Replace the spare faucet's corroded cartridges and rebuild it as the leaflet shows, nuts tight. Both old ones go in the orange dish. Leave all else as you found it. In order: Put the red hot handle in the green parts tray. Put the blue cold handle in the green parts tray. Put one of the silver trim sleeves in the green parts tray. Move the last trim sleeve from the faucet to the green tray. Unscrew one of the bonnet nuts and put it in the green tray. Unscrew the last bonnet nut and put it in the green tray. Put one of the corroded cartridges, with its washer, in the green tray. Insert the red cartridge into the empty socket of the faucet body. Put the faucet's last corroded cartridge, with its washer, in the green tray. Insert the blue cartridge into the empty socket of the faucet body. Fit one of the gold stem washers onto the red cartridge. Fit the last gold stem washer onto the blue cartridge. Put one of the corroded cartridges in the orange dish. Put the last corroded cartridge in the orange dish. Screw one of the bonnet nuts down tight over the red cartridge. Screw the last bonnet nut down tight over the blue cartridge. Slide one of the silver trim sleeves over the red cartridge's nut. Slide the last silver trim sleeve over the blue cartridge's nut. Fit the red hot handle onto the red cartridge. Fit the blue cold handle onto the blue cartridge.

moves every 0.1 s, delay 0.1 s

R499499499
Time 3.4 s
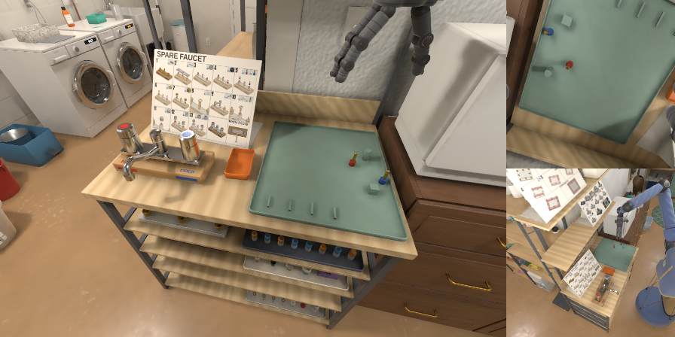C543 R569544376500600500401500488152t500408677i515590678m485590678e639450290 E493543

B501502501
B502509503
B503518505
B505526508
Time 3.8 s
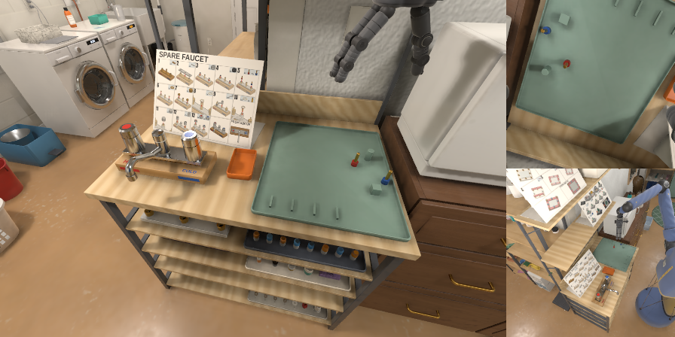C543 R569544376500600500401500488152t500408677i515590678m485590678e639450290 E493543

R496497498 B508534511
B509542514
B510550516
B511555518
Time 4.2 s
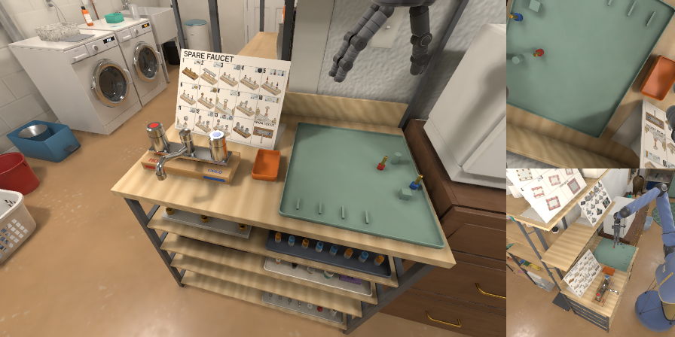C543 R568544376500600499401500488152t500408677i515590678m485590678e641450289 E493543

B512560519
B513564520
B514567522
B514570523
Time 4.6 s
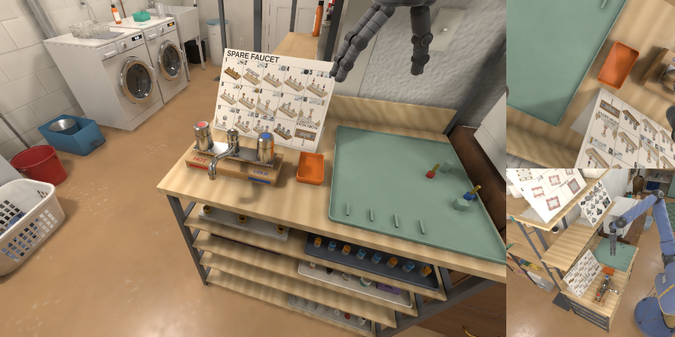C543 R569544376500600500401500488152t500408677i515590678m485590678e642450288 E493543

B513569522
B513569522
B513566521
B513564520
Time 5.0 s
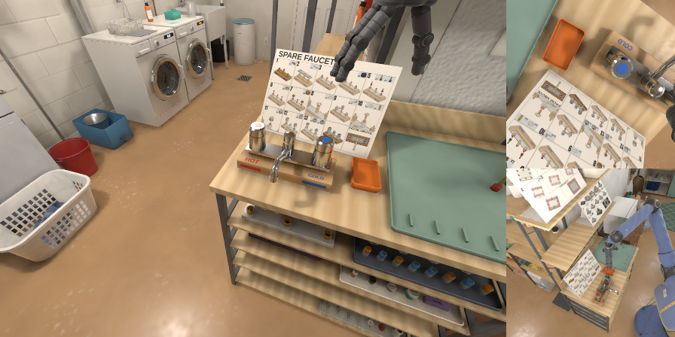C543 R569544376500600500401500488152t500408677i515590678m485590678e643450288 E493543

B512558519
B511554518
B510547515
B508539512
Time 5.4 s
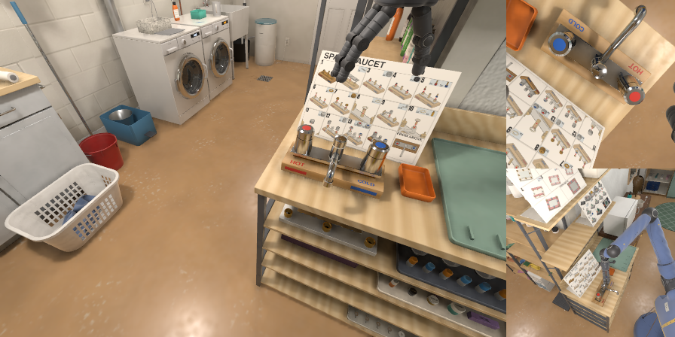C543 R570544376500600499401500488152t500408677i515590678m485590678e643450288 E493543

B506531510
B505523508
B503514505
hold
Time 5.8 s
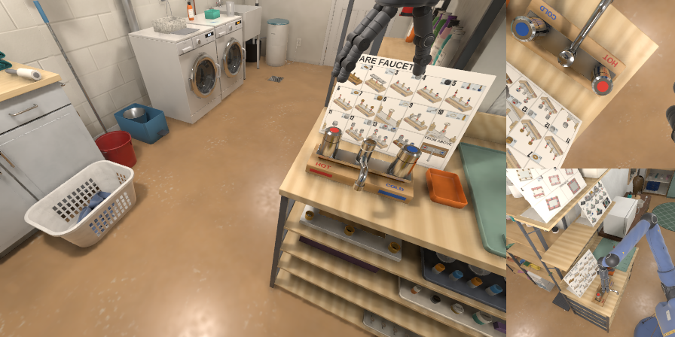C543 R570544376500600500401500488152t500408677i515590678m485590678e641450289 E493543

hold
hold
hold
hold
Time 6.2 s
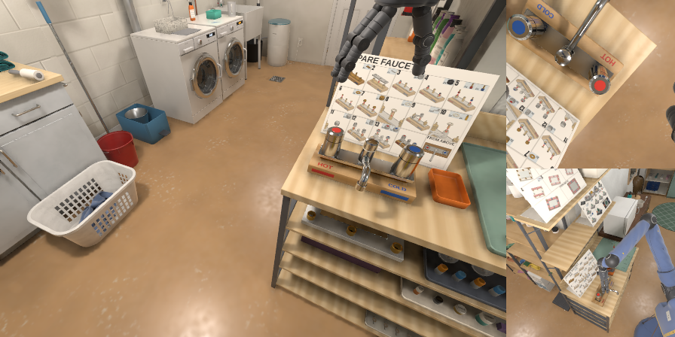C543 R569544376500600500401500488152t500408677i515590678m485590678e639450290 E493543

E497500
E480498
E450494
E416490
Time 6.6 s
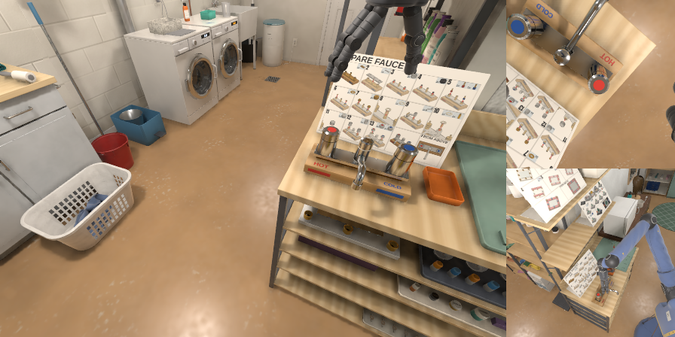C543 R563544379500600500401500484152t500408677i515590678m485590678e636450295 E491543

E387486
E372484
E372484
E389487
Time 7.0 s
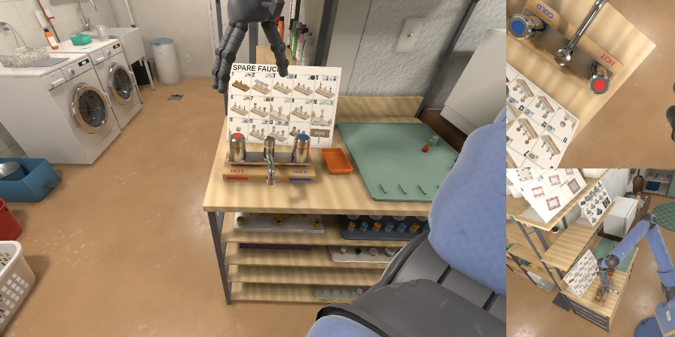C539 R489545390500600500419500441152t500408677i515590678m485590678e592451348 E464540

E420491
hold
hold
hold
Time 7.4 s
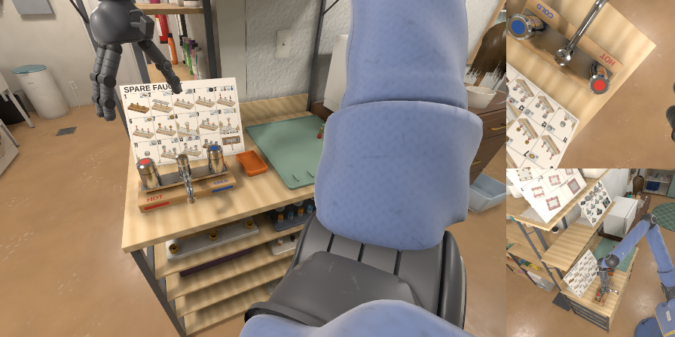C537 R437546377500600500443500418152t500408677i515590678m485590678e547452371 E445537

hold
hold
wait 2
R496507500500495500500t500507500i500493500m500493500
R492516501500490500500t500512500i500488500m500488500
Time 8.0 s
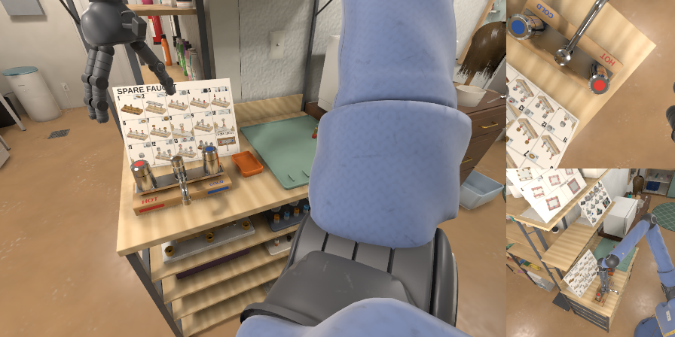C537 R435546376500600500444500417152t500408677i515590678m485590678e546452372 E444537

R490521502500487500500t500511500i500489500m500489500
R490520501500485500500t500509499i500490499m500490499
R491518500500484501500t500507499i500489499m500489499
R491517500501484501500t500506500i500489500m500489500
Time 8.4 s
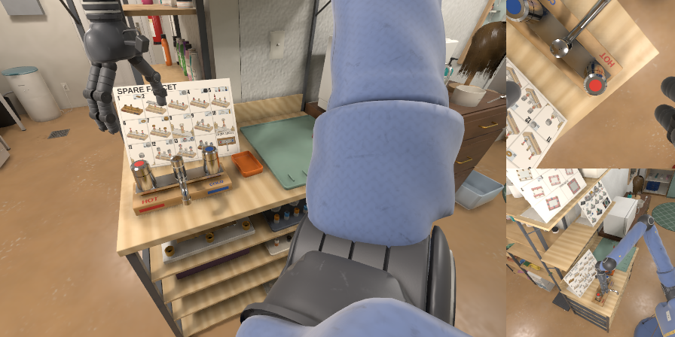C537 R431553377501600499458500409135t500420677i515578679m485578679e541454374 E444537

R492517501501485501500t500506500i500488500m500488500
R492516501500485501500t500507500i500487500m500487500
R492515501500485501500t500508500i500488500m500488500
R492515501500484500500t500508500i500488500m500488500
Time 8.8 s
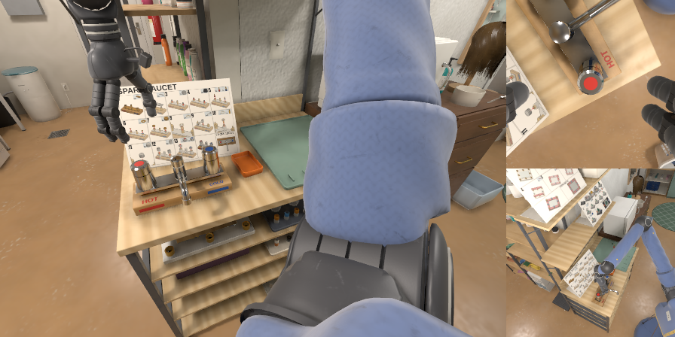C537 R427562378500600500483500401110t500429677i515562678m485562678e537455376 E444537

R492516501500484500500t500509500i500488500m500488500e490508508
R492516501500485501500t500509500i500488500m500488500e491510510
R492517501500485501500t500510500i500490500m500490500e492515515
R492517500501485501500t500510500i500495500m500495500e491520519
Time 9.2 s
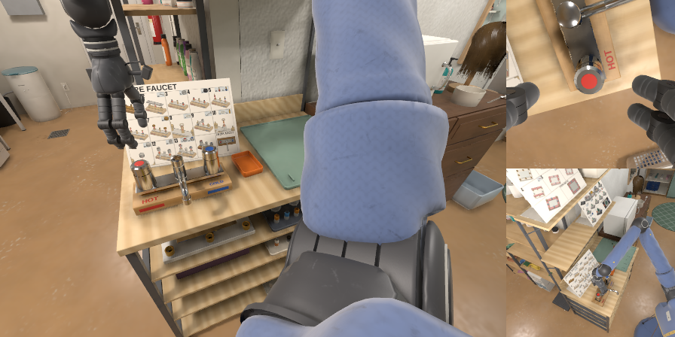C537 R424570379501600499507499400085t500440677i515547678m485547678e532457379 E444537

R492519501501485501500t500510500i500497500m500497500e490518517
R493520501500485500500t500511500e489512511
R494521500500486500500t500502500i500496500m500496500e490511509
R495520499500489501500t500507499i500492499m500492499e493516513
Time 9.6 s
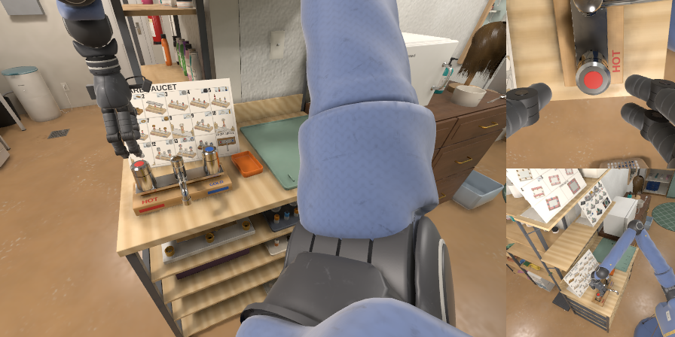C537 R420579380500600500529500404067t500452677i515542678m485542678e527463384 E444537

R498511499500494501500t500502500i500499500m500499500e498514511
Rt500510499i500496499m500496499e500508506
Rt500501500i500504500m500504500
R500498498
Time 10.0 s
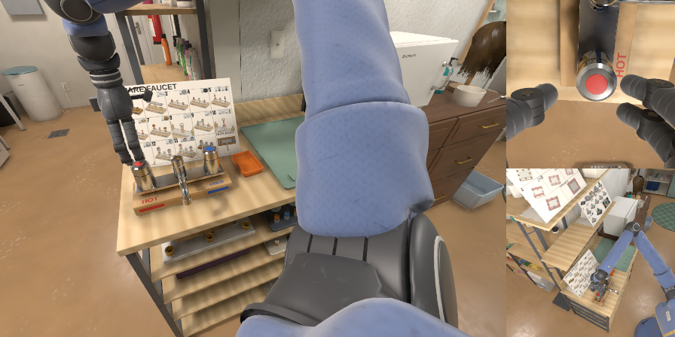C537 R419584380500600499539499408058t500458676i515538678m485538678e525467387 E444537

hold
hold
R500498498
hold
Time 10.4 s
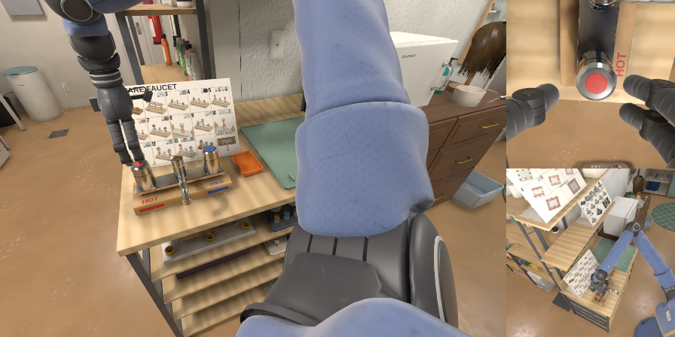C537 R419584380500600500539500408060t500458676i515541678m485541678e525467387 E444537

hold
R500498498
hold
hold
R502510497
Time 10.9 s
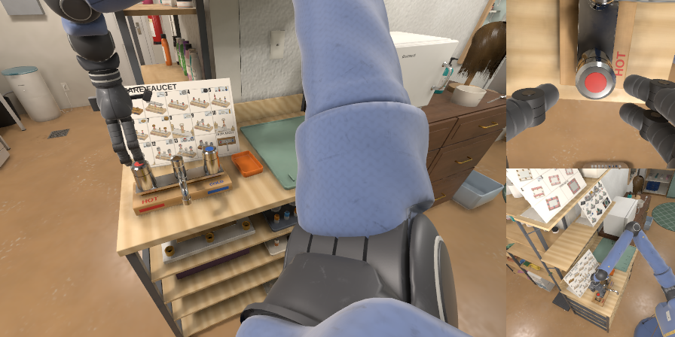C537 R419584380500600500539500408061t500458676i515541678m485541678e525467387 E444537

R504521495
R504526496
R502522498
R500513498
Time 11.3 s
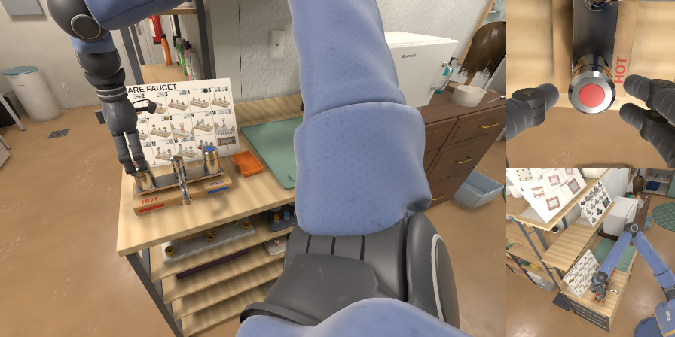C537 R420593379500600499539500408061t500458676i515541678m485541678e524470389 E444537

R500503498
hold
hold
hold
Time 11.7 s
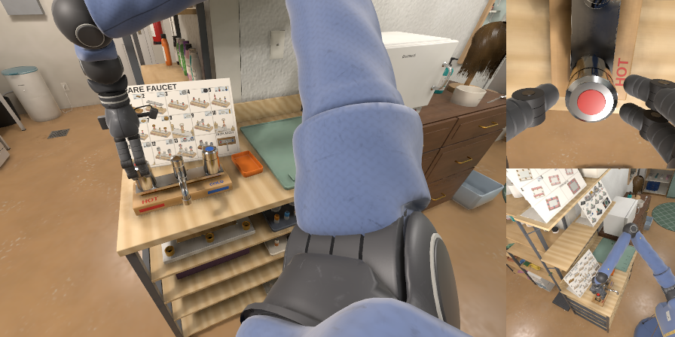C537 R420595379500600500539500408061t500458676i515541678m485541678e523471390 E444537

hold
Rt500504500i500496500m500496500
hold
R501499499t500505500i500496500m500496500
Rt500504500i500496500m500496500
Rt500504500i500496500m500496500
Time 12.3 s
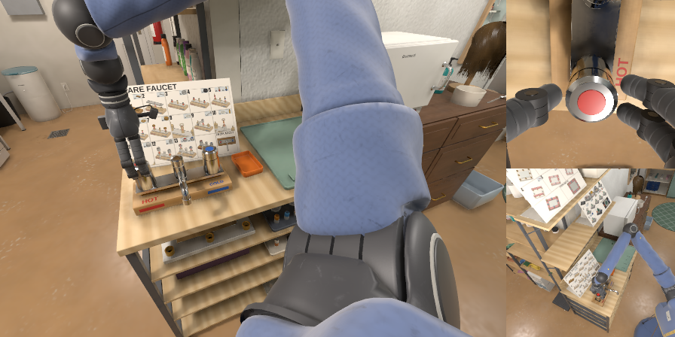C537 R420596379500600500539500408054t500461676i515538678m485538678e524471390 E444537

Rt500504500i500496500m500496500
Rt500504500i500496500m500496500
Rt500504500i500496500m500496500
Rt500499500i500496500m500496500
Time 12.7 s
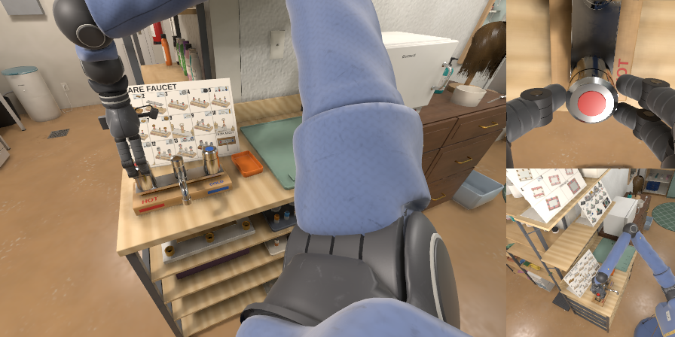C537 R420596379500600499539500408045t500466676i515533678m485533678e524471390 E444537

Ri500496500m500496500
Ri500496500m500501500
Rt500504500i500499500m500498500
Rt500512497i500493498m500493498
Rt500519495i500488497m500487497
R500497498t500519494i500486496m500486496
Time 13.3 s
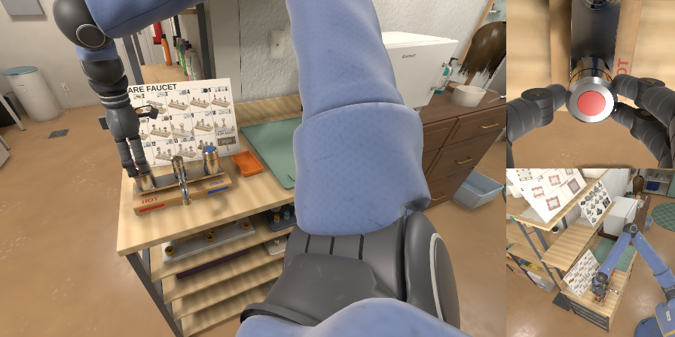C537 R420596379500600500539500408041t500467676i515530678m485530678e524471391 E444537

R500493498t500519494i500485496m500485496
R500489498t500519494
R501487498
R501491498
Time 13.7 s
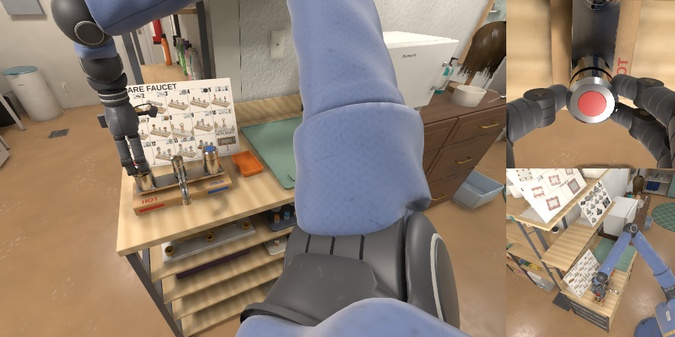C537 R420594379500600500539500408038t500468676i515528677m485529677e524470390 E444537

hold
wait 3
R500498498
hold
hold
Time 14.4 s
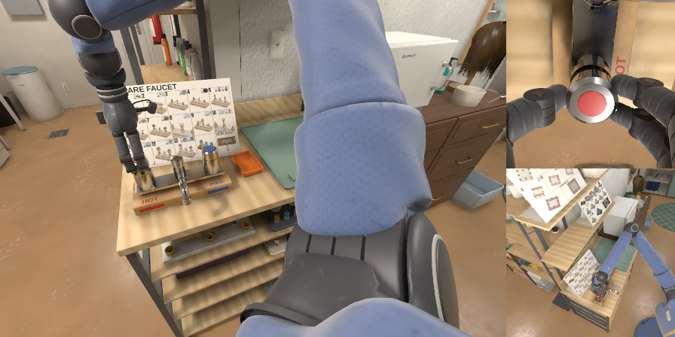C537 R420592379500600500539500408038t500468676i515528677m485529677e525469389 E444537

R503486498e504500500
R507476500e511496497
R520477506e525499499
R536485513e538505503
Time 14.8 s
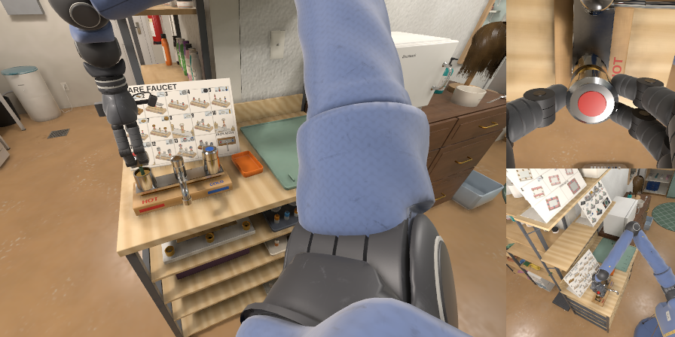C537 R421587379500600500539500408038t500468676i515528677m485529677e528468388 E444537

R546492518e547512506
R551497520e550516506
R552500520501501499500e551520506
R553499520
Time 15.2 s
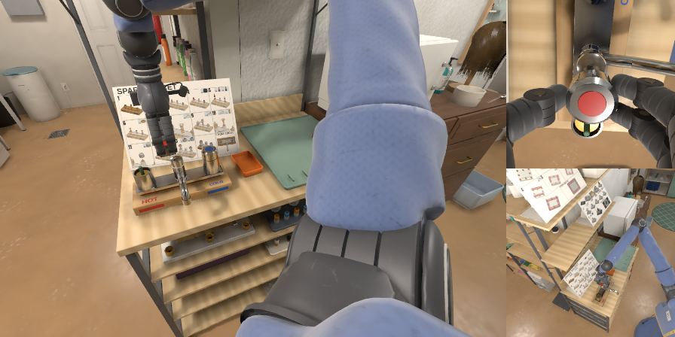C537 R442584388499600499539500408038t500468676i515528677m485529677e547472390 E444537

R553499520
R552500519
R552501520
R551502520
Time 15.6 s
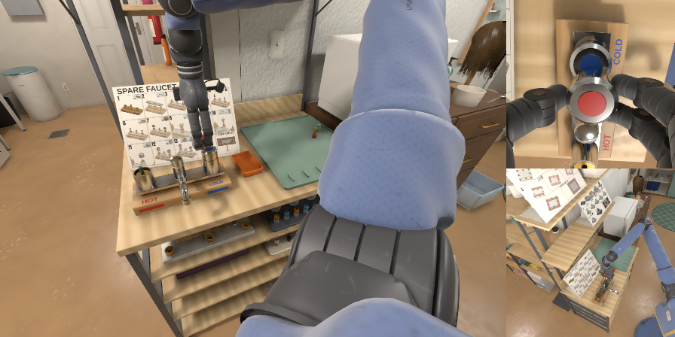C537 R464584397499600500538500408038t500468676i515528677m485529677e570483391 E444537

R547506518e540526496
R542509515e534515491
R538512514501501498500e530508489
R537515514e528503486
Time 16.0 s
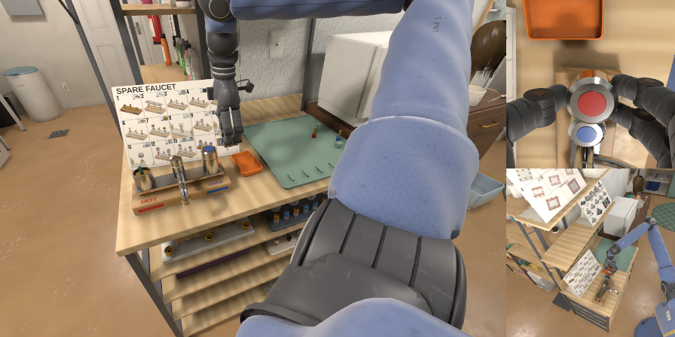C537 R483587405499600499538500408038t500468676i515528677m485529677e589494389 E444537

R538519514e526494480
R541522515e523481473
R545525516e519470467
R546525517e517473469
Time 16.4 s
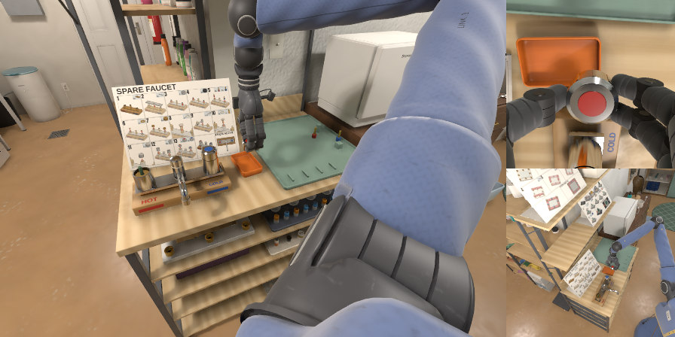C537 R500597412500600499538499407038t500468676i515528677m485529677e600491380 E444537

R546525517e519491478
R545528518e521506487
R542531516e519511492
R529532511
